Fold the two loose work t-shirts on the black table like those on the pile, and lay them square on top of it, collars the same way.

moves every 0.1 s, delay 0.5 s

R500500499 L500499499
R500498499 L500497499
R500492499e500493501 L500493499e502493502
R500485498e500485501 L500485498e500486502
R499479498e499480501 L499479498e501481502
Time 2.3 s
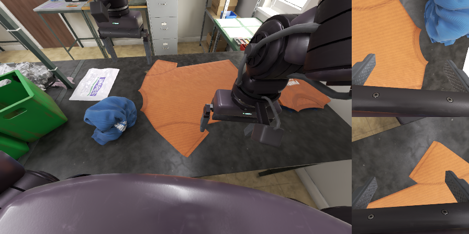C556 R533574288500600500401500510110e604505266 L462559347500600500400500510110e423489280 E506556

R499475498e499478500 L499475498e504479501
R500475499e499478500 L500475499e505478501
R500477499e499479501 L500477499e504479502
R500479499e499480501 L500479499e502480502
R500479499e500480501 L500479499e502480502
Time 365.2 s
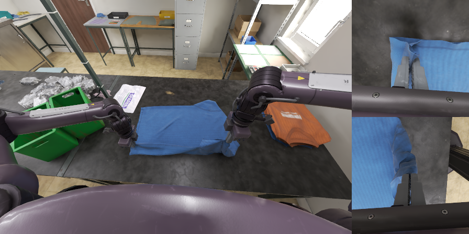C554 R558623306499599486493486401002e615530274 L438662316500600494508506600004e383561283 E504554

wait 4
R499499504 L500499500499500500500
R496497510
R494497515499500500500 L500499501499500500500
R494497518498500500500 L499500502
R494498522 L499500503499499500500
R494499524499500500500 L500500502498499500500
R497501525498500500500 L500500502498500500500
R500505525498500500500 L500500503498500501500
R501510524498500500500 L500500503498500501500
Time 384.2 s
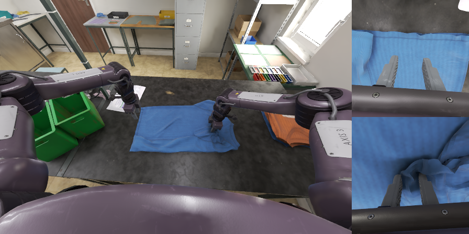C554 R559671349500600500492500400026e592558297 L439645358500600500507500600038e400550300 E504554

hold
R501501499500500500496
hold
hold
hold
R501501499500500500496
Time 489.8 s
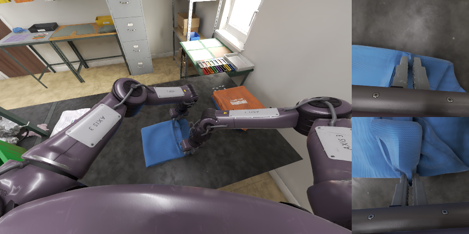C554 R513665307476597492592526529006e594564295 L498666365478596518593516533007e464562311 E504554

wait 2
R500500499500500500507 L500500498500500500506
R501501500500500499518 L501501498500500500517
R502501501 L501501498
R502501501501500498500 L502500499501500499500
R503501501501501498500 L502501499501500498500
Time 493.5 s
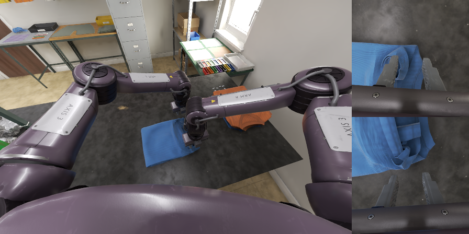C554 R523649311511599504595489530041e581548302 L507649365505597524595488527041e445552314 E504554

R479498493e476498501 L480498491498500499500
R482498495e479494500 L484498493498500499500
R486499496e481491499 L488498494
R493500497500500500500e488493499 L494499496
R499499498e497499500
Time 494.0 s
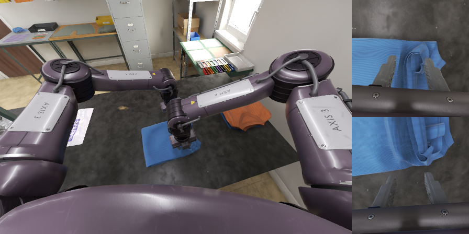C554 R509646308513599504595486530045e565541306 L494646360508598518595487528045e430549313 E504554

hold
hold
hold
hold
hold
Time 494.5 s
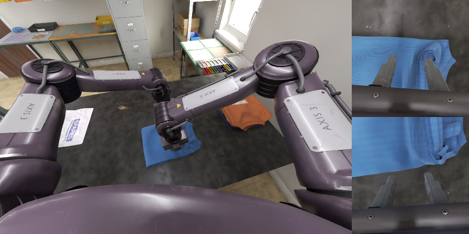C554 R502645306513599504595486529045e555537306 L488645358510598516595486528045e422548311 E504554

R502499498
hold
hold
hold
R500500499
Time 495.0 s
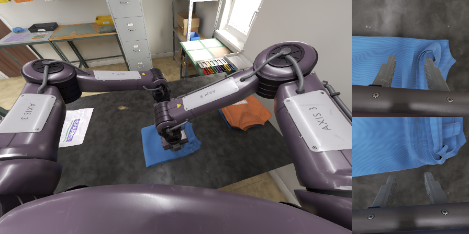C554 R501645306513599504595486529045e554537306 L487645358509598516595486528045e422549311 E504554

B499503500
B495513500
B490526500
B486538500
L493499497500500499500 B484546500
B482550500
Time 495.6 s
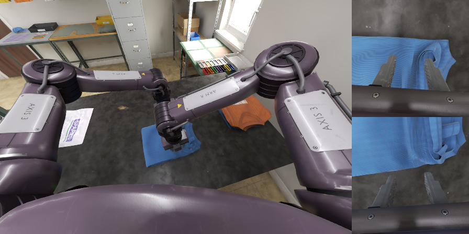C554 R502645306513599504595486529045e555537306 L487645358509598516595486528045e422549311 E504554

B482549500
B484544500
B487536499
B491524499
B496511500
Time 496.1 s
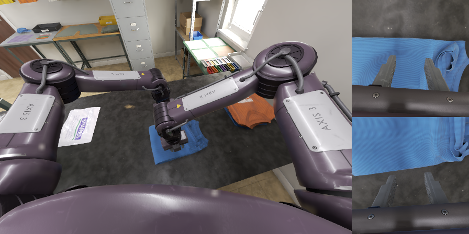C554 R501645305513599504595486529045e553537305 L486645357509598516595486528045e420548311 E504554

hold
hold
L501499499
hold
hold
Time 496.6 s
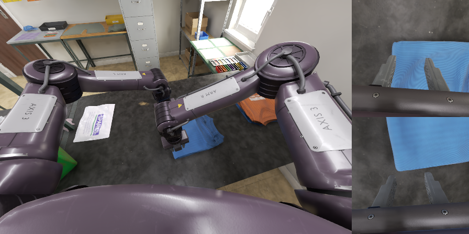C554 R503645306514599504595486529045e557538306 L489646358510598516595486528045e425549312 E504554

hold
hold
hold
hold
R501503498 L500503498499500500500
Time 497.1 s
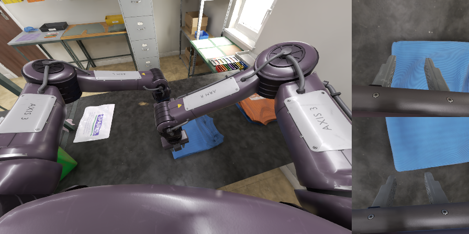C554 R501645306513599504595486529045e554537305 L487646357509598516595487528045e421549311 E504554

R499507497 L498507497499500499500
R498511497 L497511496498500499500
R499514498 L497514496497500499500
R500516498500500499500 L497516496497501498500
R500516497 L498515496497501498500
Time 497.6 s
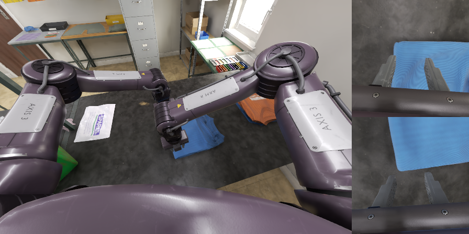C554 R502645306513599504595486529045e555538306 L487645358510598516595486528045e422549311 E504554

R500516497 L499515496496500499500
R500516498501501500500 L499515497497500499500
R501516498 L500515497497501498500
R501515499 L501515498497501498500
R501515499 L501516498
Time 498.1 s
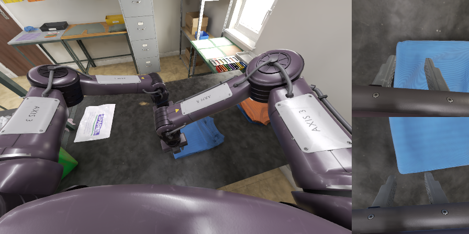C554 R501652305514599504594486529045e552542306 L486652357512599511595485528045e421552311 E504554

R501515499 L501515498
R501513499 L501512499
R502509499 L501508499
L501504499
R500500499
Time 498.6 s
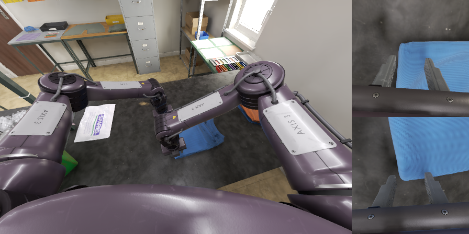C554 R501661305515599504595485528045e549548307 L485661356515599505595484529045e423558311 E504554

hold
hold
R501501499 L501501499
R501504499500500499500e499508500 L501503499
R501505499e501511500 L501504499e506502501
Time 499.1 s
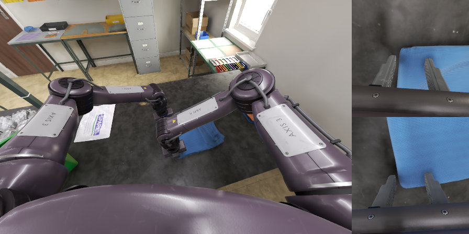C554 R501667304515599504595485529045e548552306 L485667355515599504595484528045e425561311 E504554

R501505499e503511500 L501504499
R502506499 L502505500
R502507498 L501507498500499501500
R501504499 L501503500
R501504499500499500500 L500503499
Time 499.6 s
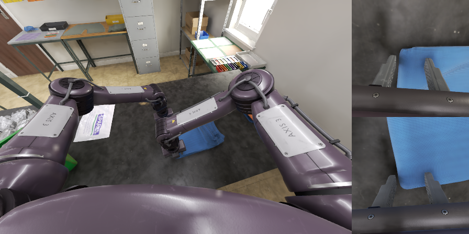C554 R501667305515599504595484529045e548552307 L485667356515599504595484528045e425561311 E504554

R500502499 L500502499
hold
hold
hold
R501500499
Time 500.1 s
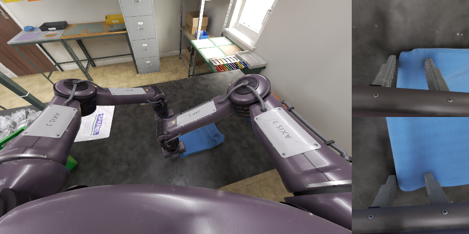C554 R501670305515599504594484529045e548556306 L486670356515599505594485529045e426563311 E504554

L501500499
R501501499 L501501499
hold
R501501499
L501501499
hold
R501501499 L501501499
hold
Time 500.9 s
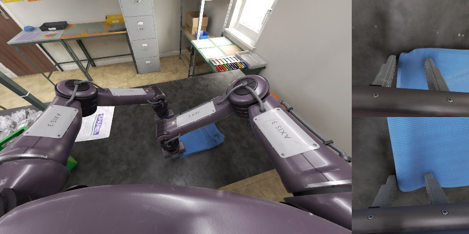C554 R501671305516599504594484529045e548557306 L486671356515599505594485529045e427563312 E504554

L501501499
R501501500
R501502500
hold
L501502499
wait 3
R501501499500500500496 L501501498500500500496
